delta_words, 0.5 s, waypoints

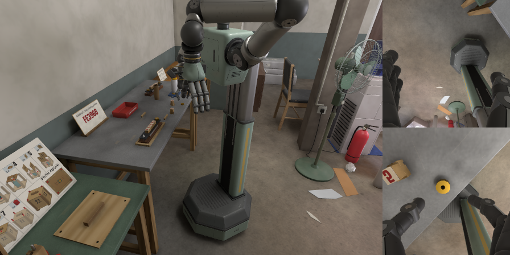R -70 690 1688, 0 100 0, 87 0 49, 62, tips 0 -41 145, 23 101 131, 0 39 146, -23 101 131. L 2 326 763, 0 100 0, -45 0 89, 126, tips 0 76 145, 23 -74 147, 0 -74 147, -23 -74 147. Base. Camera 757, 0 50 87, 100 0 0

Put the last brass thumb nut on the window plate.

R left 2 down 13 near 1 tipaway 0 close 5t500504500i500502498m500496500r500502498 L right 0 B500500500
